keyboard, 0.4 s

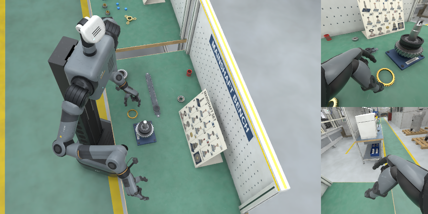R 14 1518 378, 67 74 6, 0 8 -100, 48, tips 17 2 124, 28 90 125, 6 44 75, -13 40 66. L -82 1857 1042, 0 84 -55, -99 -6 -8, 47, tips 17 -3 123, 27 -89 124, 6 -44 75, -13 -40 67. Base. Camera 1922, 5 87 48, 100 -6 0

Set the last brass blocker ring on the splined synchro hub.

L> x9 thumb 0 -6 -2 index 0 6 -2 middle 0 0 -1 ring 0 0 -1
